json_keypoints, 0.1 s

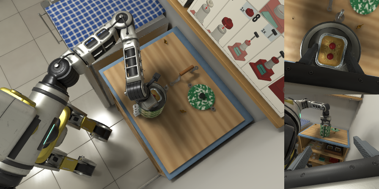R 179 -270 313, 41 90 -14, 87 -33 37, 110. L 374 307 147, 19 28 -94, 83 -56 0, 69. Base. Camera 451 22 1055, -12 30 -95, 93 38 0
{"right": {"points": [130.4, -378.5, 330.5, 122.9, -248.7, 289.1, 235.6, -291.8, 337.3]}, "left": {"points": [351.1, 273.7, 260.3, 410.6, 282.5, 147.3, 337.2, 332.4, 147.5]}, "base": [0.0, 0.0, 0.000]}

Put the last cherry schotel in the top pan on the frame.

{"right": {"points": [130.6, -378.3, 330.6, 123.1, -248.4, 289.2, 235.8, -291.6, 337.4]}, "left": {"points": [351.1, 273.7, 258.3, 416.8, 278.2, 145.3, 331.0, 336.6, 145.5]}}
